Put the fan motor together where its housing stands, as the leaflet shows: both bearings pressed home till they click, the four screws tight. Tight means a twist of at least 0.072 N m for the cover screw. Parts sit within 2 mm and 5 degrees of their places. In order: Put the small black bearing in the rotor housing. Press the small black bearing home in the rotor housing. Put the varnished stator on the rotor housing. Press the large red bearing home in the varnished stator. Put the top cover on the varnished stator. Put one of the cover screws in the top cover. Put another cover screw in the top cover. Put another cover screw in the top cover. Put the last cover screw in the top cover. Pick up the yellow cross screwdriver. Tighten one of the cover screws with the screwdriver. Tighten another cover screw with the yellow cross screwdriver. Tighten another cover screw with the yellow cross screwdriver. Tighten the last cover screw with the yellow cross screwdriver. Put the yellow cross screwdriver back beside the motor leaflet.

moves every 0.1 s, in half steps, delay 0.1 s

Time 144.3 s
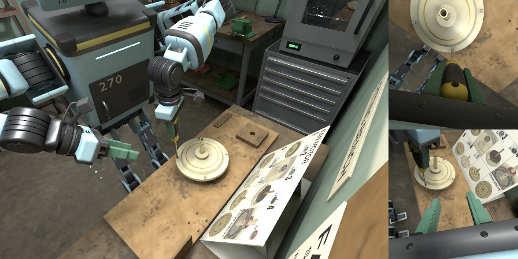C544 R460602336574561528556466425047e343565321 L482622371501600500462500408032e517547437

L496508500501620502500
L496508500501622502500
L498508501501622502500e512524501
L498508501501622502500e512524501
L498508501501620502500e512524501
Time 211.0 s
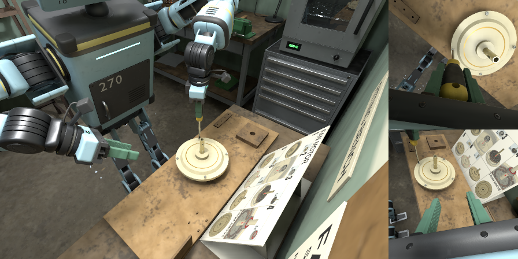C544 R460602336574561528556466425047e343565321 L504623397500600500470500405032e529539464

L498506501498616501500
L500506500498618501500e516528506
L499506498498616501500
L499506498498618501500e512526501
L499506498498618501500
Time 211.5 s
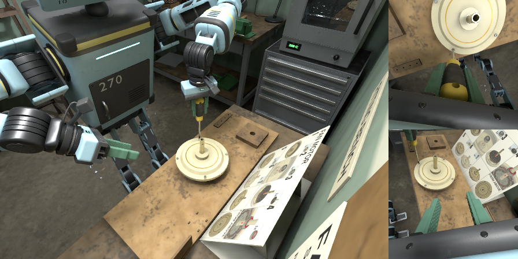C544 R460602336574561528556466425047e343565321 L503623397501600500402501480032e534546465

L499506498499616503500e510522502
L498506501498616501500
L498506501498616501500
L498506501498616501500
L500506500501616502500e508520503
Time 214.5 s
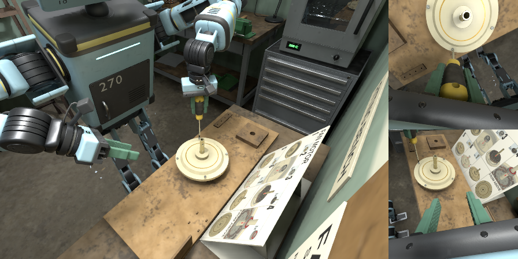C544 R460602336574561528556466425047e343565321 L504621397500600500403500476032e533545465

L501498502500386500500
L501500502500386500500e482470495
L502500499500386500500
L503500501500386500500
L500504504502388499500e480472494
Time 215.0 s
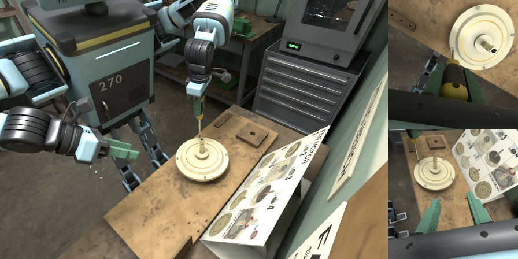C544 R460602336574561528556466425047e343564321 L504620397500600499473499404032e529538465

L499500503500394500500
L500498500500432500500
hold
hold
L500500500500500500500
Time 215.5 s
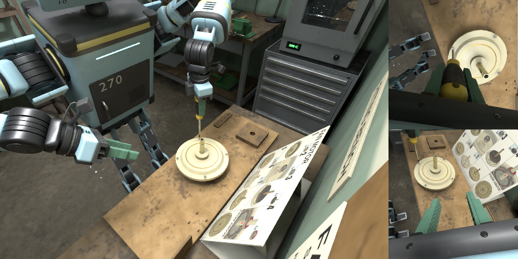C544 R460602336574561528556466425047e343565321 L504621397500600500533500406032e525533464

L500500500
L500502500
L500512500
L500520500500508500500
L500516500500546500500
L500508500500586500500e515524500
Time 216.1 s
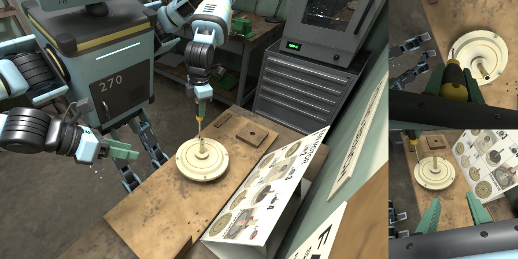C544 R460602336574561528556466425047e343565321 L504623397500600500531500405032e526534463

L500508500501606502500e518528501
L499508498501612502500e521528503
L499508498500612500500e520530504
L498508501498612501500e518532505
L498508501499612503500e518530505
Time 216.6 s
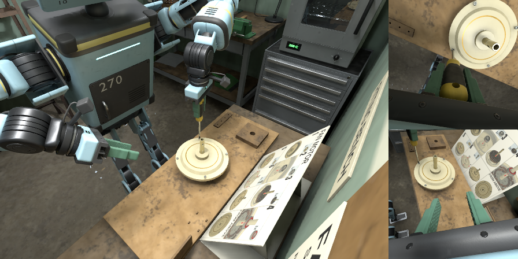C544 R460602336574561528556466425047e343565321 L504623397501600500444501417032e530540463

L499508498501610502500
L499508498501610502500
L498506501499612503500
L498506501499612503500e513526505
L498506501498612501500
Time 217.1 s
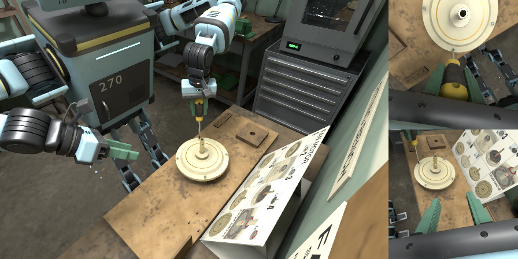C544 R460602336574561528556466425047e343565321 L503623397501600500400501505032e534547464

L498506501498612501500
L498506501501612502500e507518501
L500506500501612502500
L498506501499612503500
L498506501499610503500
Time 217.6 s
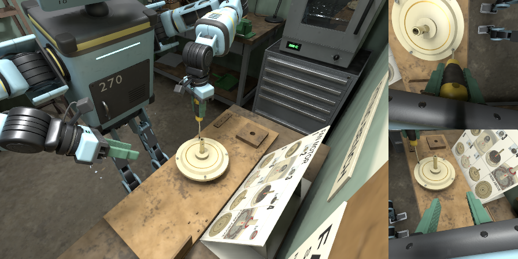C544 R460602336574561528556466425047e343565321 L503623397501600500454500589032e536552465

L498506501499610503500e508520503
L500506500499612503500
L500506500499606503500
R500500500 L500500500500486500500e498494501
hold
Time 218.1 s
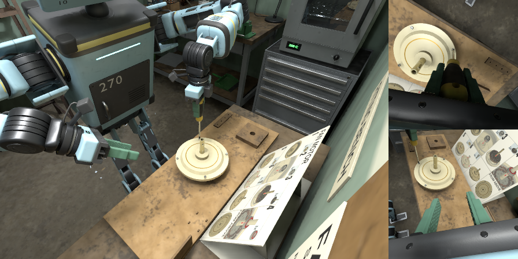C544 R460602336574561528556466425047e343565321 L503623398501600500549500587032e538557465

hold
hold
hold
L500498500500506500500
L500498500500514500500
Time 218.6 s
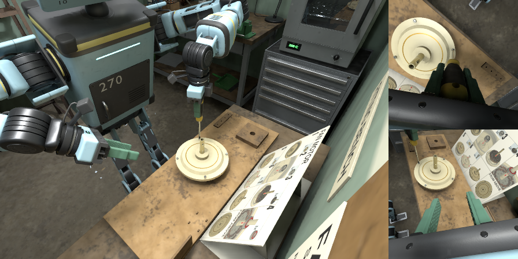C544 R460602336574561528556466425047e343565321 L503623398501600500526500596032e537555465

L500492500
L500488500500504500500
L499486498
L499488498500492500500
L503490497500456500500
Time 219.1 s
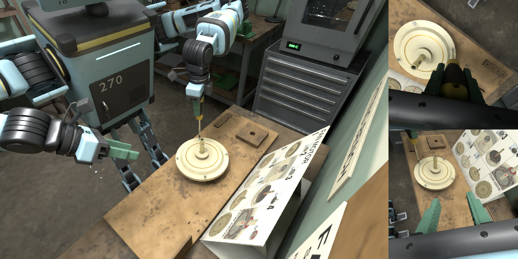C544 R460602336574561528556466425047e343565321 L503621397501600500533500595032e537555466

L506494493500416500500
L510494489500398500500e494484496
L516492486498394501500e489476496
L520490482497392499500
L525488477499392498500
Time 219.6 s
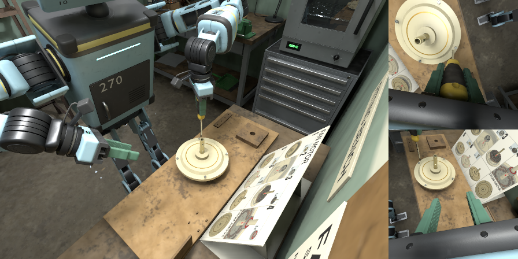C544 R460602336574561528556466425047e343565321 L505619395500600500462500593032e536551465

L528494476500394500500
L533492471498394501500e489482490
L535494471499394498500
R500500500 L537494470499394498500
L537496470500394500500
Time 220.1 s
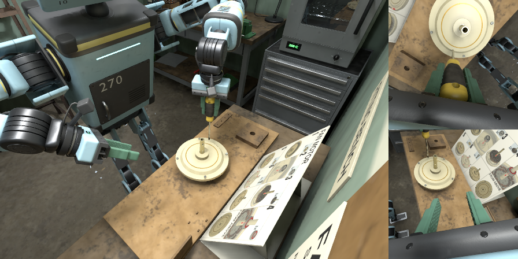C544 R460602336574561528556466425047e343565321 L513616388500600500402500518032e533546462

L537498470498392501500e485488476
L535502471499392498500
L533502471499394498500
L528504476500394500500
L527506478500392500500
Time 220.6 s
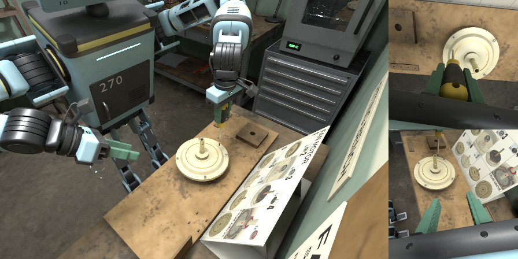C544 R460602336574561528556466425047e343565321 L523616380500600500432500427032e529544456

L522508481499392498500e482488480
L517506485499394498500e480484481
L509504491500394500500
L506504495500400500500
L504504498500436500500
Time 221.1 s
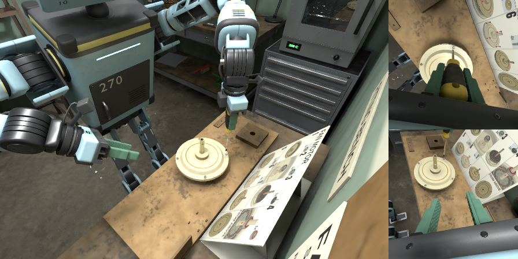C544 R460602336574561528556466425047e343565321 L528618376500600500525500403032e525542450

hold
hold
L500500500500500500500
hold
L500500500500506500500
